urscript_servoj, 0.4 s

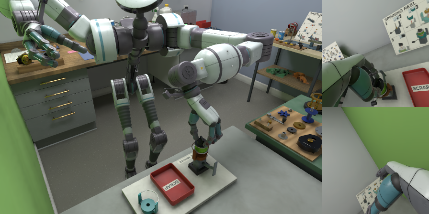R joints 56 140 -25 135 -54 -13 -109, 595 -349 518, 57 73 -38, 82 -54 19, 119, tips 21 -14 152, 30 130 154, 6 130 155. L joints 126 32 -93 113 59 -101 110, 725 46 174, 0 -2 -100, -84 -54 1, 27, tips 21 -33 153, 34 -80 155, 9 -81 155. Torso joints 379. Base. Camera 1271 -335 735, -78 31 -54, 37 93 0
servoj([0.9690, 2.4492, -0.4354, 2.3549, -0.9477, -0.2233, -1.9019]) # right
rq_move(0) # right
set_thumb([0.021, -0.014, 0.152]) # right
set_index([0.030, 0.130, 0.154]) # right
set_middle([0.006, 0.130, 0.155]) # right
servoj([2.1922, 0.5582, -1.6226, 1.9643, 1.0268, -1.7648, 1.9259]) # left
rq_move(197) # left
set_thumb([0.021, -0.033, 0.153]) # left
set_index([0.034, -0.080, 0.155]) # left
set_middle([0.009, -0.081, 0.155]) # left
set_torso([0.379])
set_base([0.000, 0.000, 0.0000])

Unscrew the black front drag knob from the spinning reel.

servoj([0.9664, 2.4502, -0.4362, 2.3568, -0.9467, -0.2272, -1.9032]) # right
servoj([2.1946, 0.6605, -1.6313, 2.0295, 0.9774, -1.5012, 1.5465]) # left
rq_move(171) # left
set_thumb([0.022, -0.026, 0.152]) # left
set_index([0.033, -0.089, 0.154]) # left
set_middle([0.009, -0.088, 0.154]) # left
set_torso([0.380])
